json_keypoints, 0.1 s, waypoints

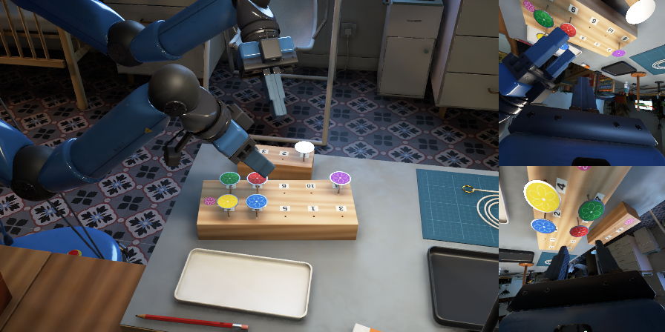R 723 -102 119, 46 39 -80, -64 77 0, 50. L 755 -64 199, 33 -67 -67, 90 44 0, 0. Camera 858 -796 664, -16 77 -62, 98 19 -2
{"right": {"points": [667.7, -148.0, 215.3, 745.6, -128.8, 119.4, 700.4, -74.8, 119.3]}, "left": {"points": [715.5, 15.9, 278.8, 764.2, -60.0, 199.0, 746.3, -68.8, 198.9]}}

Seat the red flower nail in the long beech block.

{"right": {"points": [667.6, -147.3, 194.9, 745.4, -128.1, 98.9, 700.2, -74.2, 98.8]}, "left": {"points": [715.4, 16.6, 258.3, 764.1, -59.2, 178.5, 746.1, -68.1, 178.5]}}
